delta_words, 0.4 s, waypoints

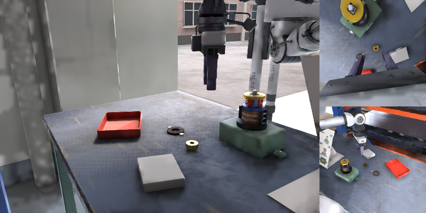R 120 132 600, 0 100 0, -5 0 -100, 53. Base. Camera 311, -1 30 95, 100 3 0

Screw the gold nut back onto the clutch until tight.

R left 38 down 52 near 6 ccw 25 B500500500
